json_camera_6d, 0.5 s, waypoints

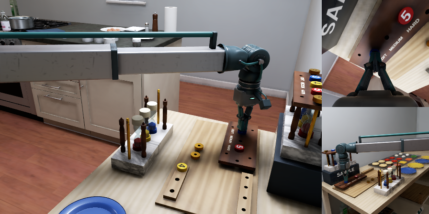R 268 62 877, -1 90 44, -96 12 -26, 0. Base. Camera 488, 1 -90 -43
{"arm": {"position": [0.268, 0.062, 0.877], "rotation": [0.288, 0.418, -0.861, -0.958, 0.120, -0.262], "gripper": 0.000}, "base": [0.000, 0.000, 0.000]}

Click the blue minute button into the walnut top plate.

{"arm": {"position": [0.268, 0.081, 0.886], "rotation": [0.288, 0.418, -0.861, -0.958, 0.120, -0.262], "gripper": 0.000}, "base": [0.000, 0.000, 0.000]}
